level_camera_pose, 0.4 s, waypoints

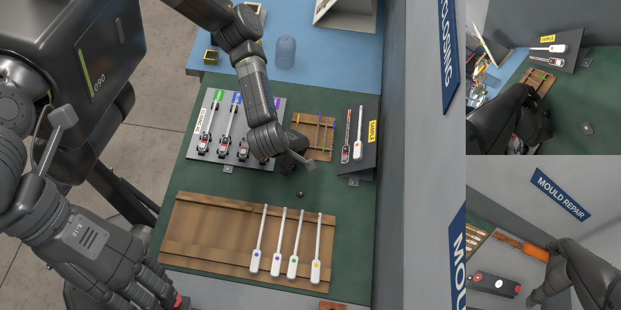R -133 608 272, 0 100 0, 93 0 -36, 96, tips 15 -12 123, 21 106 124, 4 106 125, -13 107 122, -28 104 102. L 147 1100 795, 0 100 0, -61 0 -79, 12, tips 17 -28 107, 18 -66 108, 7 -43 74, -10 -41 66, -21 -39 59. Base. Camera 1102, 0 80 60, 100 0 0
R467652318500600500593500464096t500500500i500500500m500500500r500500500l500500500 L537775449500600500439500421012t500500500i500500500m500500500r500500500l500500500 B500500500

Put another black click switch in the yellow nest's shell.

R467652318500600500593500465096 L537777449500600500439500421012i500501500r500500499l500500499
